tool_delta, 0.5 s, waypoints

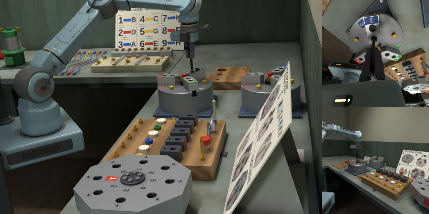R 75 426 1699, 0 100 0, 78 1 -62, 7. Base. Camera 622, -3 35 94, 100 9 0

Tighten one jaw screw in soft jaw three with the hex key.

R505502499499500371493 B500500500
